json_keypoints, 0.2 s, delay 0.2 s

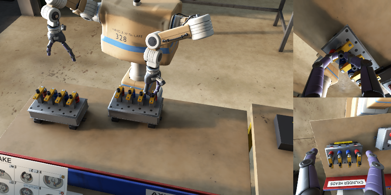R 324 -307 299, 0 0 -100, 0 100 0, 126, tips 0 -74 146, 0 74 147. L 317 189 181, 0 0 -100, 85 -52 0, 8, tips 0 10 145, 0 -15 146. Base. Camera 1322 510 1142, -69 -24 -68, -34 94 1
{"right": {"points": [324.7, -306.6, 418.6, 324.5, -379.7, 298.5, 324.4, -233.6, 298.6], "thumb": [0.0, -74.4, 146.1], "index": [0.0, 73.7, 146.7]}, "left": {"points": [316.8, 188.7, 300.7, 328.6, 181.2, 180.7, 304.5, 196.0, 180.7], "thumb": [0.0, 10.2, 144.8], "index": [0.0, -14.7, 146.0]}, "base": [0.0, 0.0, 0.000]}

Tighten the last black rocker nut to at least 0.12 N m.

{"right": {"points": [324.5, -306.7, 418.5, 324.3, -379.8, 298.5, 324.2, -233.7, 298.4], "index": [0.0, 73.6, 146.8]}, "left": {"points": [314.1, 189.4, 301.6, 315.0, 178.9, 181.6, 313.1, 198.8, 181.5], "thumb": [0.0, -28.0, 114.7], "index": [0.0, 41.1, 94.0]}, "base": [0.1, 0.2, 0.000]}
